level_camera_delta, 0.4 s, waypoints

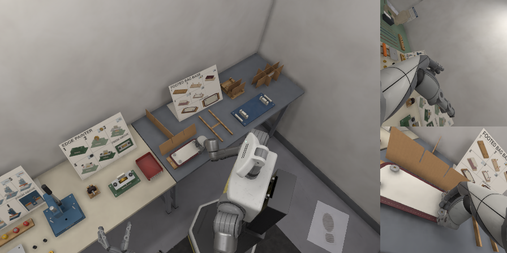R 140 1691 922, 0 100 0, -48 0 88, 26, tips 15 29 134, 26 71 135, 6 72 135, -11 43 71. L -272 1248 279, -19 -17 97, 98 -2 19, 104, tips 9 10 133, 25 -112 135, 7 -113 135, -11 -113 131. Base. Camera 1735, 4 84 54, 100 -4 0

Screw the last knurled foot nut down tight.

R495484496500480500499t500500500i500500500m500500500r500500500 L500500500500500500500
